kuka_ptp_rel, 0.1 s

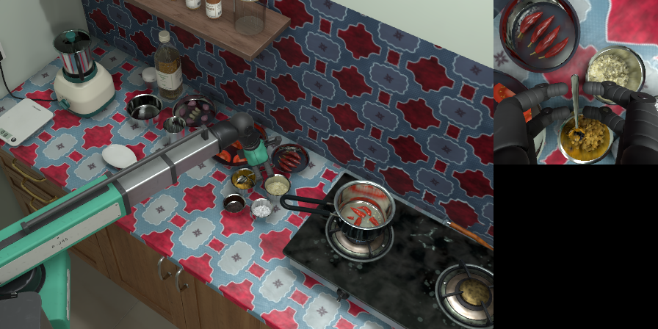R joints 62 134 134 -8 -74 117, 404 -735 847, 1 -31 -95, -100 -4 0, 17, tips 18 -16 131, 18 16 131, -18 16 130, -18 -16 131. Torso joints 752. Camera -875 -470 2481, 62 -10 -78, -16 -99 0

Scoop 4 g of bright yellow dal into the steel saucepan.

GRIP(6.3)
SET_thumb({thumb_x 0.0, thumb_y 1.5, thumb_z 0.0})
SET_index({index_x 0.0, index_y -1.2, index_z 0.0})
SET_middle({middle_x 0.0, middle_y -1.5, middle_z 0.0})
SET_ring({ring_x 0.0, ring_y 1.2, ring_z 0.0})
